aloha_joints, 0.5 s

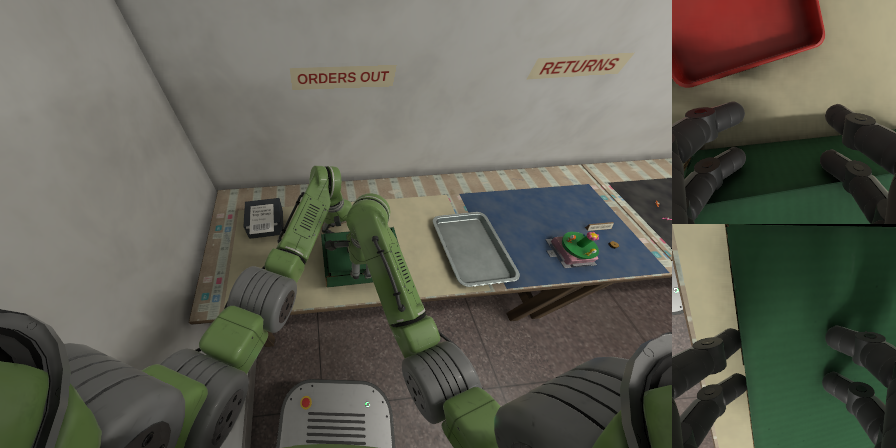R joints -22 -21 65 68 47 -133 62, 464 -51 897, 12 2 -99, 98 14 13, 56, tips 18 -35 146, 18 36 146, -18 36 146, -18 -36 147. L joints -18 12 49 36 157 102 -97, 606 -9 862, 16 -20 -97, 10 -97 22, 55, tips 19 35 147, 18 -35 147, -18 -36 147, -18 36 146. Torso joints 733. Base. Camera 107 2 1570, 59 2 -81, 3 -100 0
[-0.311, 0.217, 0.851, 0.623, 2.737, 1.774, -1.688, 0.43, 0.019, 0.035, 0.147, 0.018, -0.035, 0.147, -0.018, -0.036, 0.147, -0.018, 0.036, 0.146, -0.386, -0.372, 1.142, 1.186, 0.817, -2.313, 1.084, 0.44, 0.018, -0.035, 0.146, 0.018, 0.036, 0.146, -0.018, 0.036, 0.146, -0.018, -0.036, 0.147, 0.733, 0.000, 0.000, 0.000]

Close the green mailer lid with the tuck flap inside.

[-0.312, 0.213, 0.854, 0.626, 2.736, 1.774, -1.686, 0.44, 0.019, 0.035, 0.147, 0.018, -0.035, 0.147, -0.018, -0.035, 0.147, -0.018, 0.035, 0.147, -0.365, -0.258, 1.179, 0.948, 0.946, -2.449, 1.170, 0.42, 0.018, -0.035, 0.146, 0.018, 0.034, 0.146, -0.018, 0.035, 0.147, -0.018, -0.036, 0.147, 0.732, 0.000, 0.000, 0.000]
